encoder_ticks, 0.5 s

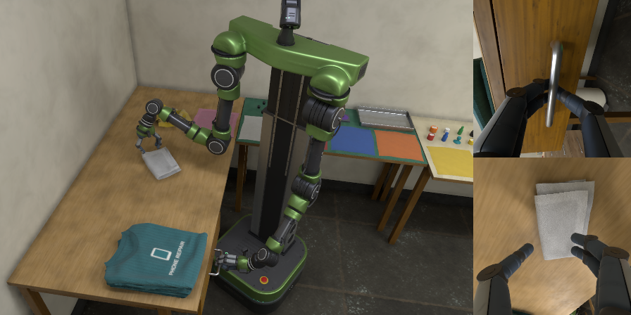R joints 68 0 118 26 -94 137, 264 -565 890, -10 3 -99, -95 30 10, 58, tips 0 -38 145, 12 37 146, -12 37 147. L joints 0 -6 56 61 -43 -103, 433 33 655, 51 -85 -11, -6 9 -99, 0, tips 0 6 143, 12 -1 144, -12 -1 144. Torso joints 629. Base. Camera 1186 646 2113, -61 -45 -65, -62 78 5
2817,2042,3392,2340,982,3609,58,0,-38,145,12,37,146,-12,37,147,2043,1983,2691,2742,1560,880,0,0,6,143,12,-1,144,-12,-1,144,629,0,0,2048

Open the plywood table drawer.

2817,2042,3393,2341,982,3609,59,0,-38,146,12,37,146,-12,38,147,2189,1941,2732,2704,1464,801,0,0,-13,132,12,11,138,-12,12,137,629,0,0,2048
